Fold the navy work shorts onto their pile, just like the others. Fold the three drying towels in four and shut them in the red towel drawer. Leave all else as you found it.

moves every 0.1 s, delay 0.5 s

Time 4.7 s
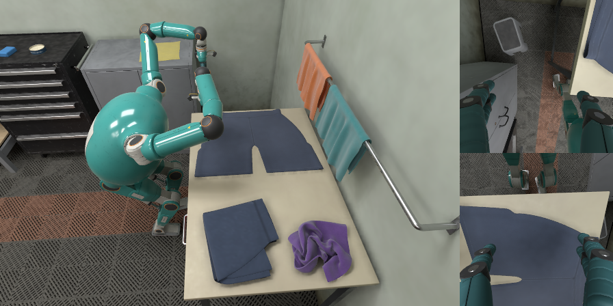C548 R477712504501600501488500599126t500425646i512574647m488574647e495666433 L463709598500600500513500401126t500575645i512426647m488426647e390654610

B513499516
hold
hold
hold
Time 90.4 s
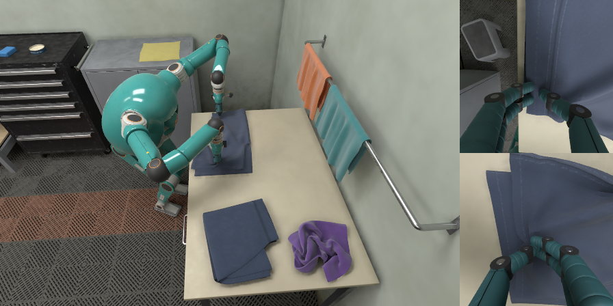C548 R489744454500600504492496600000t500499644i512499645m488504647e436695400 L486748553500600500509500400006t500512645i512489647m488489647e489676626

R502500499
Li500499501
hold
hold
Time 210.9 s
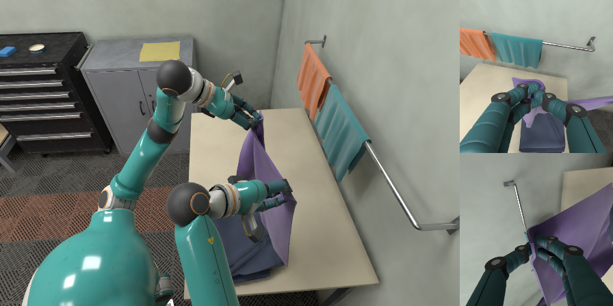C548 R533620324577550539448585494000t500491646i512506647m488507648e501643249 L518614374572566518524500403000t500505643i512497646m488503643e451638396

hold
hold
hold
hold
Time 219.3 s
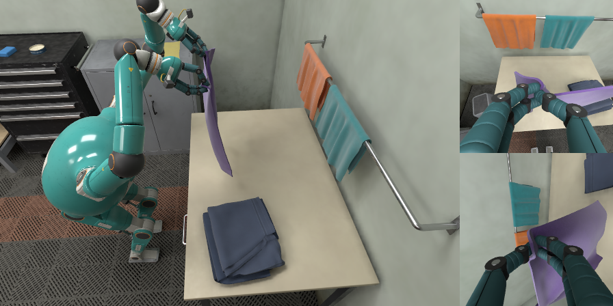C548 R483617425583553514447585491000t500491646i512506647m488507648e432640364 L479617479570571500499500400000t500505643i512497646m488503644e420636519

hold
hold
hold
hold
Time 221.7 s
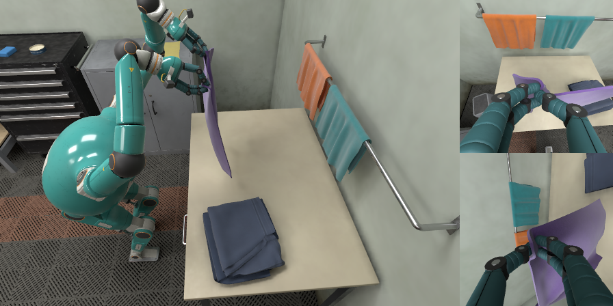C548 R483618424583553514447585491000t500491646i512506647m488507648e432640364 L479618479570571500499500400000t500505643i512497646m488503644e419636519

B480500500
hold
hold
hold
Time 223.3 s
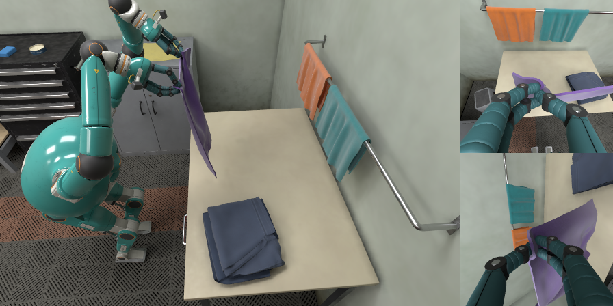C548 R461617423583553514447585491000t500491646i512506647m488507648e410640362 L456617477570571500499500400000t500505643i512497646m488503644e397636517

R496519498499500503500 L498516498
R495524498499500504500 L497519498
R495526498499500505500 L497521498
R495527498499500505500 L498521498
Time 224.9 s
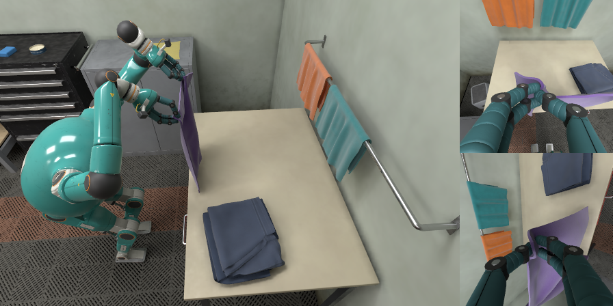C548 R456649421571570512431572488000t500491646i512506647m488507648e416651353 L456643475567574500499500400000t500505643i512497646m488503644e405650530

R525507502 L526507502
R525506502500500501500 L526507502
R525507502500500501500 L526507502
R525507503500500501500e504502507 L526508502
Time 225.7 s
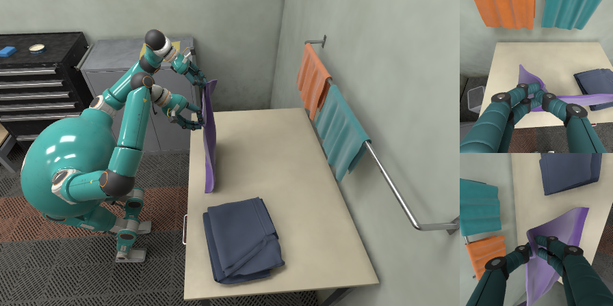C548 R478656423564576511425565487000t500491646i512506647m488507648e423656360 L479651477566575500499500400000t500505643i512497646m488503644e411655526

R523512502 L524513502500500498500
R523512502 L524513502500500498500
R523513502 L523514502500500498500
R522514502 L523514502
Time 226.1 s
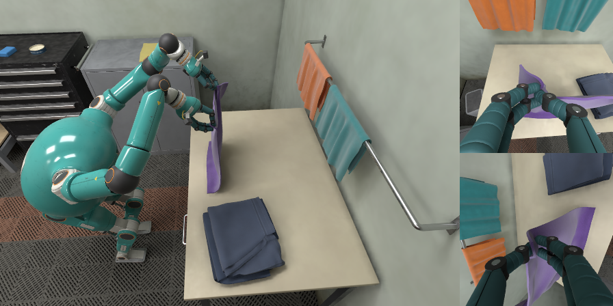C548 R489660424563577511424564487000t500491646i512506647m488507648e425658363 L490655478567574499499500400000t500505643i512497646m488503644e414658524

R522514502500500499500 L522515501500500499500
R522515502 L522516501500500498500
R521517502500500498500 L522516502
R521517502 L521517502
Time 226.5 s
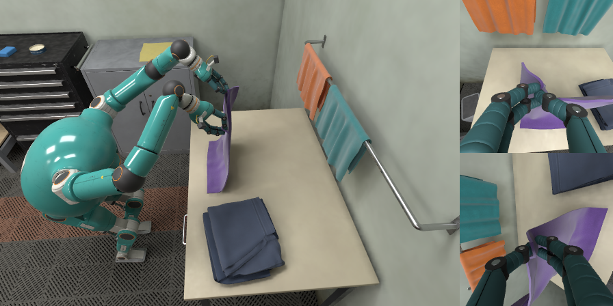C548 R499665425563577511424564487000t500491646i512506647m488507648e428661367 L500660479569573500499500400000t500505643i512497646m488503644e417661522

R521518502 L521518502500500499500
R521517501501500499500 L521518502500500498500
R520518501501500498500 L520519502
R519518502 L519519501500500498500
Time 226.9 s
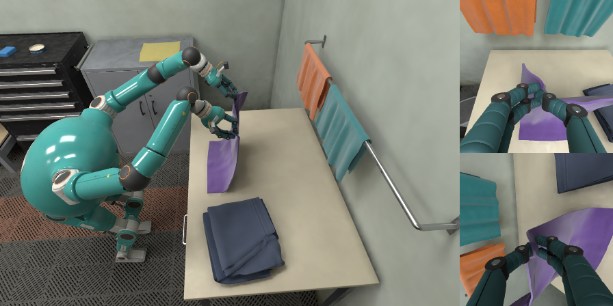C548 R509672426564576511425565487000t500491646i512506647m488507648e431665370 L510667480570571500499500400000t500505643i512497646m488503644e420665519

R518519502500500498500e504508505 L518520501
R518519502e502509504 L518520502500499497500
R517520502500500498500e504510505 L517520502
R517521501500500498500e504513504 L517522501500500497500
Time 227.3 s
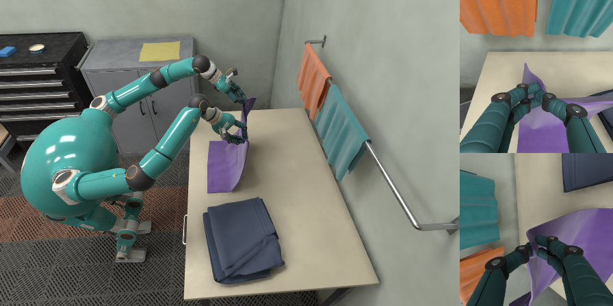C548 R518679426565575511426566488000t500491646i512506647m488507648e433670372 L519675481571570500499500400000t500505643i512497646m488503644e422669516

R517521501501500498500e504512504 L517521501500500497500
R517522501501500498500 L516522502500500497500
R516522502 L515521501499500497500
R515522501500500498500 L515523502500500497500
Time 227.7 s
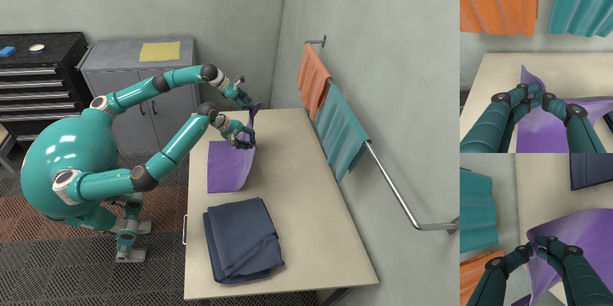C548 R527689427567573511428568487000t500491646i512506647m488507648e435674375 L528685481573568500500500400000t500505643i512497646m488503644e425674514

R514521502 L514521501500500497500
R512519501500500498500 L512520501500500497500
R509515501 L509515501
R506510500501500499500 L506511501500500499500
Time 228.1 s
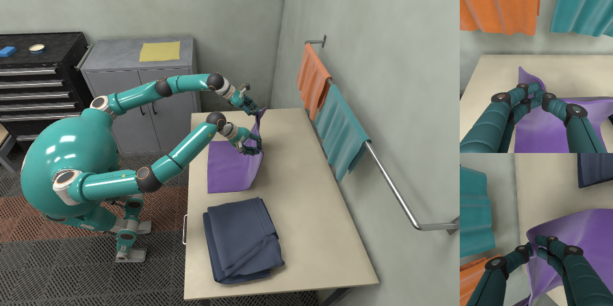C548 R533697428569572512429570488000t500491646i512506647m488507648e437679378 L534693482576565500500500400000t500505643i512497646m488503644e427680513

R503505500 L503505500500500499500
hold
hold
R500500500
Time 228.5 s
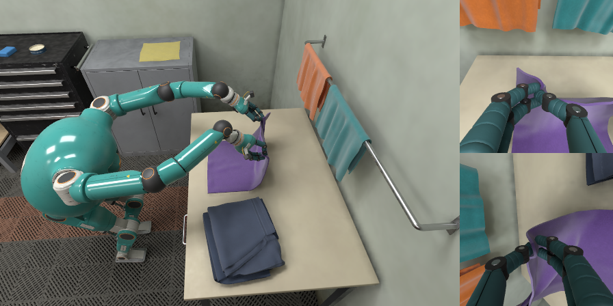C548 R539706428570570512431571488000t500491646i512506647m488507648e438684380 L539702482578562500500500400000t500505643i512497646m488503644e428685512

hold
hold
hold
hold
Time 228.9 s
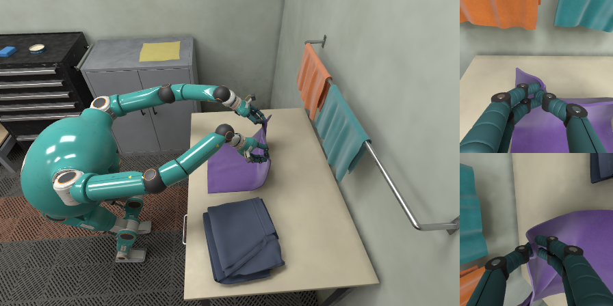C548 R540708428571570513431572488000t500491646i512506647m488507648e439685380 L541704482579562500500500400000t500505643i512497646m488503644e428686511

R495498499 L493498498
R488496497 L486497497
R481495495 L479496495
R478496494 L474497494
R476498493 L472498494
R476499493e494496474 L472500495
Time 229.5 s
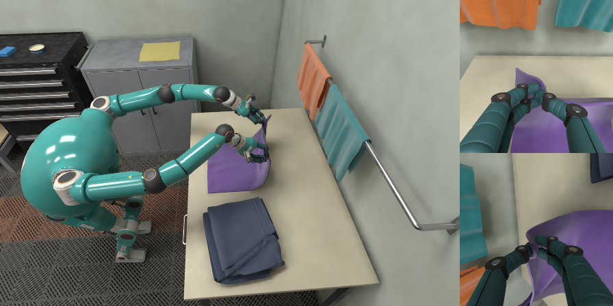C548 R539707428571570513431572488000t500491646i512506647m488507648e438685379 L540703482579562500500500400000t500505643i512497646m488503644e428686513

R476501494e493495476 L472501494500500500500
R476502494500500500500 L472503494
R476506494 L472506495500500500500
R476508495500500500500 L473509495
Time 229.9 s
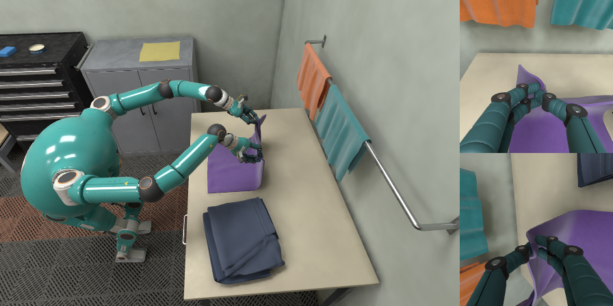C548 R530706426571569513432572489000t500491646i512506647m488507648e437684368 L529702480579561500500500400000t500505643i512497646m488503644e425685523

R476510495 L474512495500500500500
R476512495500500500500 L474513495500500499500
R478512495500500499500 L474514496
R479512496 L476514496
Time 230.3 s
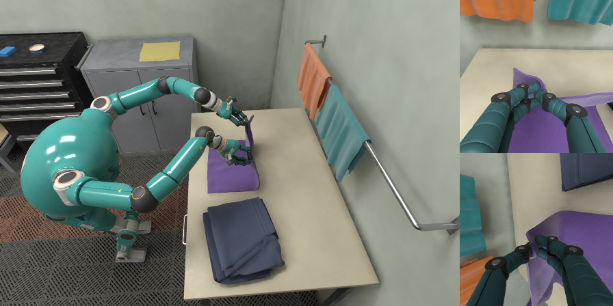C548 R520707423571569513432572489000t500491646i512506647m488507648e434683358 L517703477579561500500500400000t500505643i512497646m488503644e422686531

R479514496 L476515496500500500500
R479516496500500500500 L477517496e495502510
R480517496 L477518496
R481517497 L478519496500500499500
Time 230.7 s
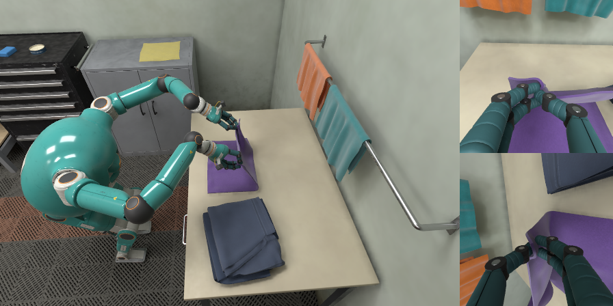C548 R510711421572568513433573489000t500491646i512506647m488507648e431685350 L506709475580560500500500400000t500505643i512497646m488503644e420688538

R481518497500500500500 L479521497
R482519497 L480521497
R484520497500500499500 L481521497
R484521498500500499500 L482522497501500499500
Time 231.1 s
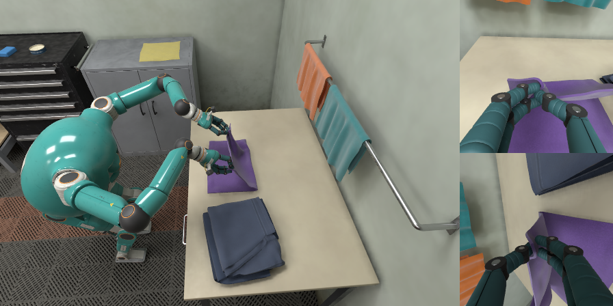C548 R501718419573567513434574489000t500491646i512506647m488507648e429687344 L495716473580559499500500400000t500505643i512498646m488503644e418689541

R485521498500500499500 L483523498
R486522498500500499500 L483525498
R486522498500500498500 L485525498
R487522498e498507496 L486524497500500499500
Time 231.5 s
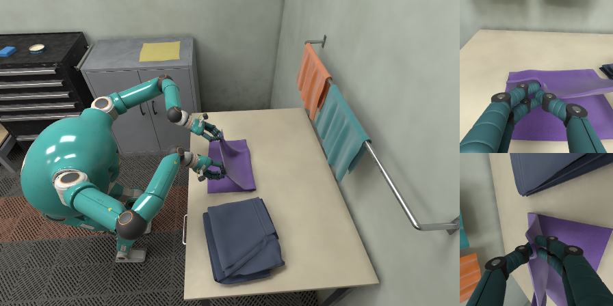C548 R493726418573567513434575489000t500491646i512506647m488507648e427690340 L486725472581559499500500400000t500505643i512498646m488503644e417694544

R489521498 L487523498
R491518499 L489521499
R492515500 L492517499
R494511500 L494513500
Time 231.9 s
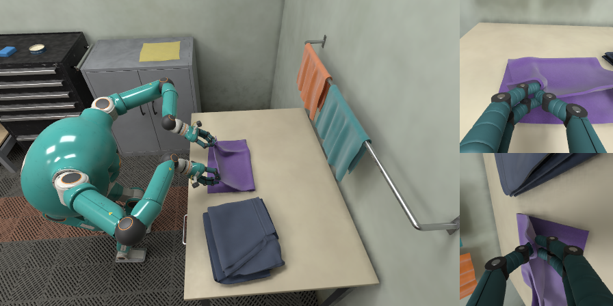C548 R487735417575565513436576489000t500491646i512506647m488507648e426694337 L479735471582558500499500400000t500505643i512498646m488503644e417699545

R497506500 L497506500
L499502500
R500500500501500500500
L500500500
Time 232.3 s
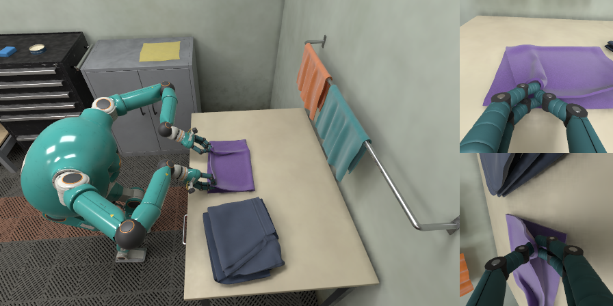C548 R483743417575565513436576489000t500491646i512506647m488507648e425697336 L474744470582557500499500400000t500505643i512498646m488503644e417705545

hold
R500500500 Lt500483490m500510494
L501500502t500494496i500503496m500499499
L502500504t500517502i500482501m500479503
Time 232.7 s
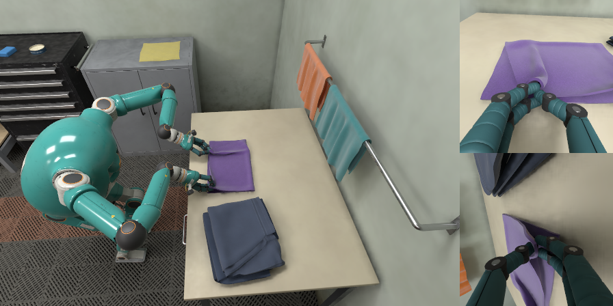C548 R482744417575565513436576489000t500491646i512506647m488507648e425698336 L474745470582557500499500400000t500505643i512498646m488503644e417706545

L502500505t500528503i500466501m500466503
L502500505t500533503i500468502m500463503
L502500504i500478500
L502500504
L502500504
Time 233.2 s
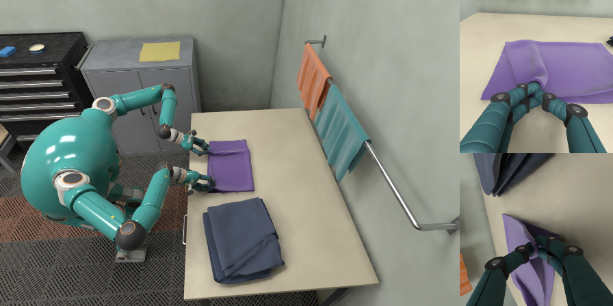C548 R482744417575565513436576489000t500491646i512506647m488507648e425698336 L474745471582557500499500400003t500512644i512490646m488493645e416706545

L502500504
L501500505m500499500
L500500505
L500500504e498496502
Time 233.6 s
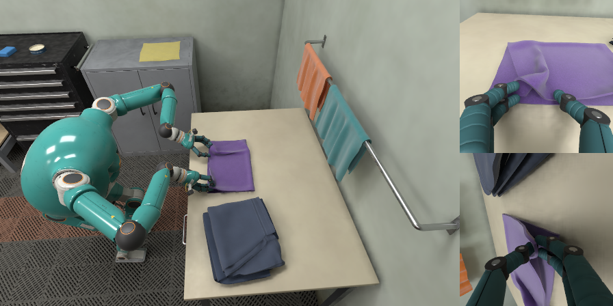C548 R482745417575565513436576489000t500491646i512506647m488507648e425698336 L475745473582557500499500400059t500539646i512462647m488463647e415705547

L500500503
L500499504
L499500505
L499500505
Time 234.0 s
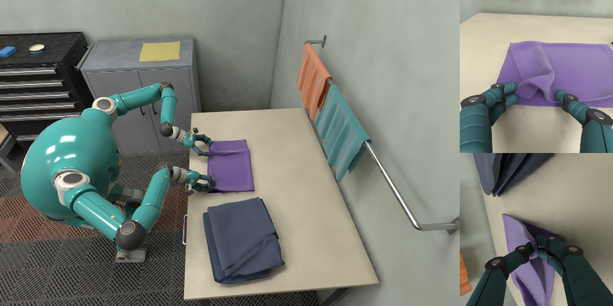C548 R482744417575565513436576489000t500491646i512506647m488507648e425698336 L475745475582557500499500400061t500540646i512461647m488462647e414705549

L500500504
L500500504
L500500504
L499500504
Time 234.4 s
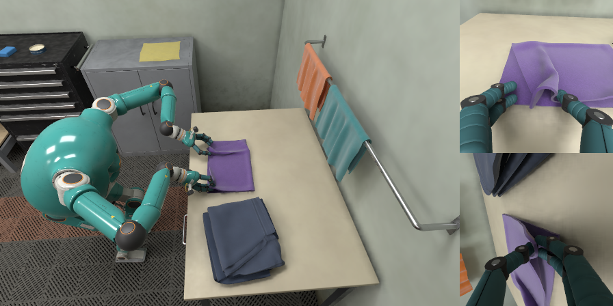C548 R482744417575564513436576489000t500491646i512506647m488507648e425698336 L475745477582557500499500400061t500540646i512461647m488462647e413704550

L499500504
L500500504
L500500504
L500500503
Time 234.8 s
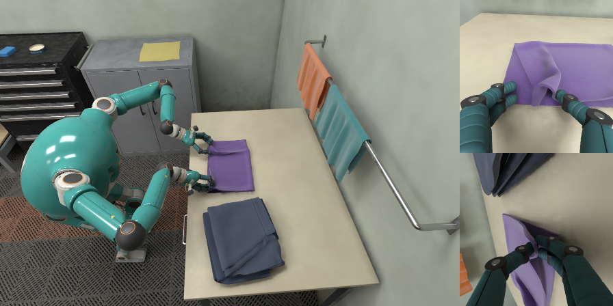C548 R482744417575565513436576489000t500491646i512506647m488507648e425698336 L475745479582557500499500400061t500540646i512461647m488462647e412704552

L500500502
hold
hold
hold
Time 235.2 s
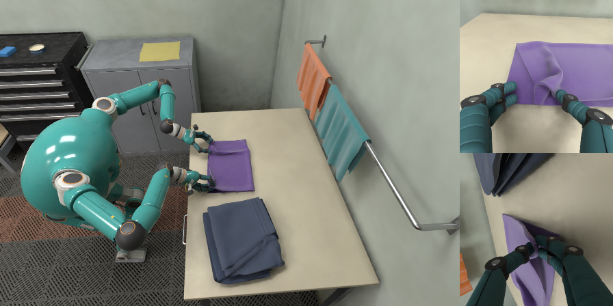C548 R482744417575565513436576489000t500491646i512506647m488507648e425698336 L475745480582557500499500400061t500540646i512461647m488462647e410703553

L496499501503502500500
L493499501506504500500
L493498502510507500500
L495499502512509500500
L499500504510507500500
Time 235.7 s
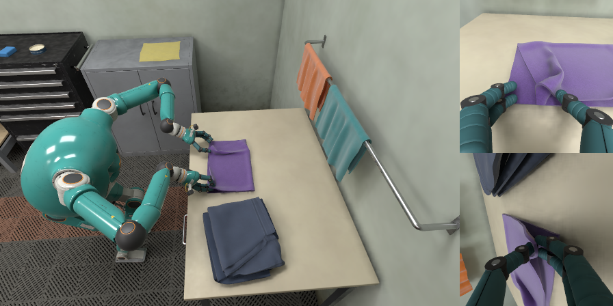C548 R482744417575565513436576489000t500491646i512506647m488507648e425698336 L475745481582557500499500400061t500540646i512461647m488462647e410703553

L504501507507505500500
L507501509505504500500
L509501509504503500500
L510501509
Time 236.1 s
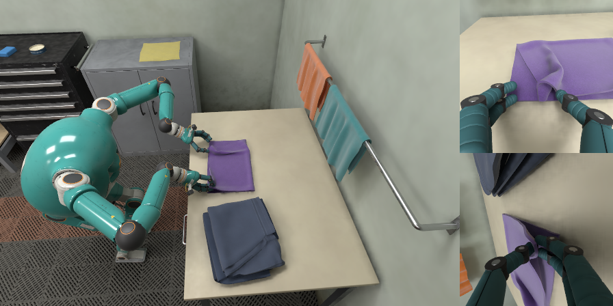C548 R482744417575564513436576489000t500491646i512506647m488507648e425698336 L472745482582557499490513401061t500540646i512461647m488462647e409701554

L510501508501500500500
L509501508
L508501509
L507501510e495495505
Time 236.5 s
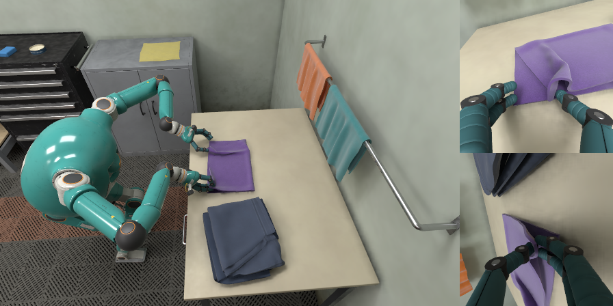C548 R482744417575565513436576489000t500491646i512506647m488507648e425698336 L474745484582557499484521404061t500540646i512461647m488462647e407700557

L505500511
L503500511
L502500512
L501502512
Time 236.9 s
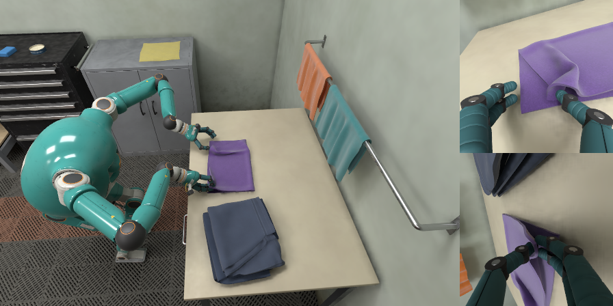C548 R482744417575565513436576489000t500491646i512506647m488507648e425698336 L479746489582557500484523404061t500540646i512461647m488462647e406699558

L501501512
L500501512
L500501513
L499500513
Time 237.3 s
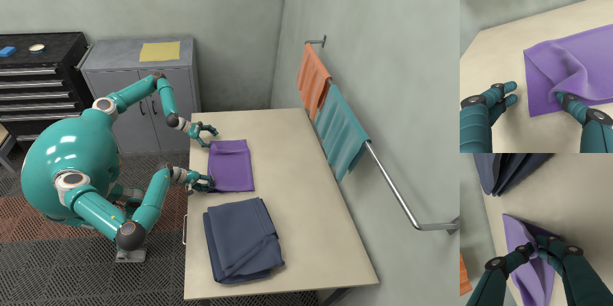C548 R482744417575564513436576489000t500491646i512506647m488507648e425699336 L480746493582557500484522404061t500540646i512461647m488462647e403698561

L499500512
L499500512
L499500512t500500499
L498500512
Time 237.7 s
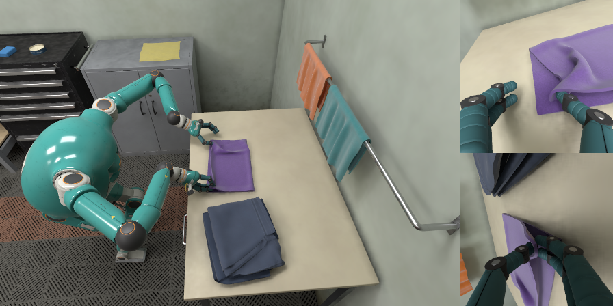C548 R482744417575564513436576489000t500491646i512506647m488507648e425699336 L480746498582557500484522404061t500540646i512461647m488462647e399697564

L498500512
L499499511
L499499509
L499499507
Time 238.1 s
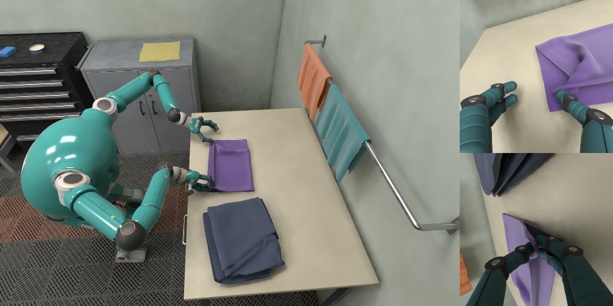C548 R482744417575565513436576489000t500491646i512506647m488507648e425699336 L480746504582557500484522404061t500540646i512461647m488462647e395696567

L499500505t500500501
L499500503
hold
hold
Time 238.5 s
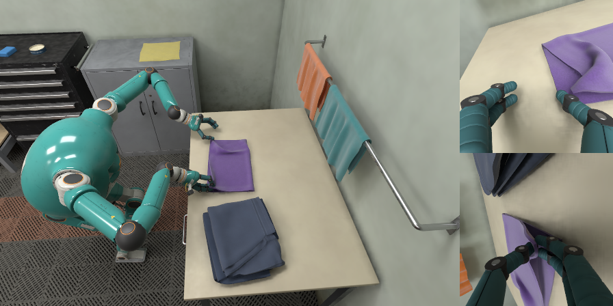C548 R482744417575565513436576489000t500491646i512506647m488507648e425699336 L479746508582557500484522404062t500540645i512461647m488462647e391695569

hold
L502494496499497502500t500495500i500505500m500505500
L505487492497494503500e512493492
L509482488495491505500t500495500i500505500
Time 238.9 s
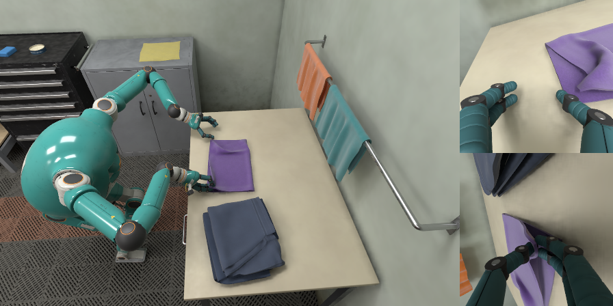C548 R482744417575565513436576489000t500491646i512506647m488507648e425699336 L479746510582557500484522404062t500540646i512461647m488462647e389695570

L511483484495488506500t500496499m500503499
L512489481495488507500t500492498i500506499m500506499
L513495481495489506500t500499500i500501500m500501500
L515500481495490506500
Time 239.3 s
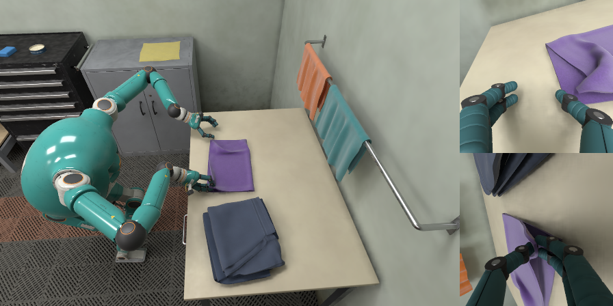C548 R482744417575564513436576489000t500491646i512506647m488507648e425698336 L480743508581559502487520403055t500537646i512464647m488465647e392694568

L516503479495491505500
L515505479496491505500
L514506481497492504500t500501500m500499500
L512506485497494503500
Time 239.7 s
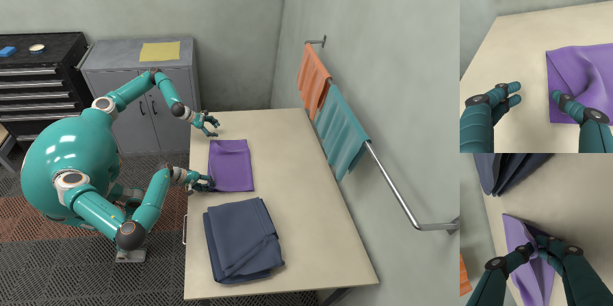C548 R482745417575565513436576489000t500491646i512506647m488507648e425698336 L486739500573568511504511401046t500532645i512468646m488469646e403693559

L509507489498496502500
L505509492499498501500
L502512493e505503493
L500512496
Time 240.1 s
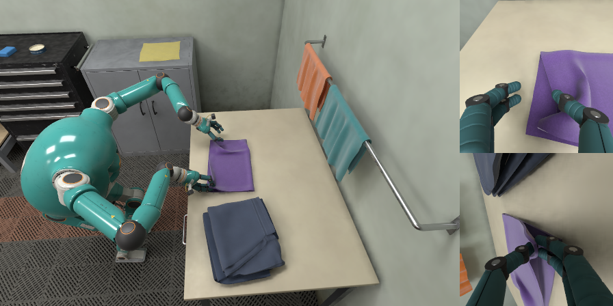C548 R482744417575565513436576489000t500491646i512506647m488507648e425698336 L491741493567573515515507401049t500534646i512467647m488468647e414695548

L500510499
L500507500
L500506500
hold
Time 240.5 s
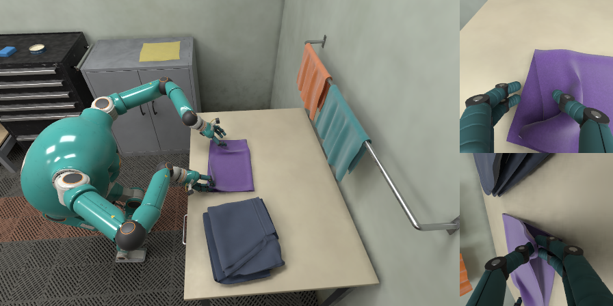C548 R482745417575565513436576489000t500491646i512506647m488507648e425698336 L494745489565574517519505402049t500534646i512467647m488467647e417697543

hold
hold
L500502500
L500503500
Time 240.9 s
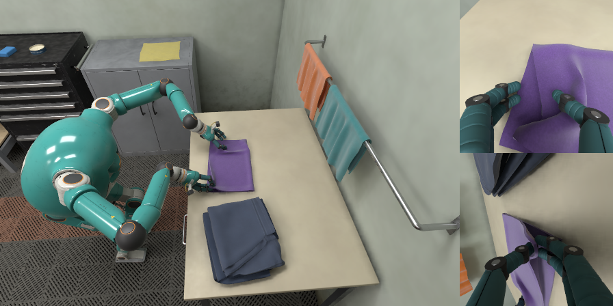C548 R482744417575564513436576489000t500491646i512506647m488507648e425698336 L494748489565574516519505402049t500534646i512467647m488467647e418698543

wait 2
L500502501t500492500i500509500m500508500
L499502502500501500500t500488500i500512500m500512500
L499502503501502500500t500488500i500512500m500512500
L499502504501502501500i500506500m500512500
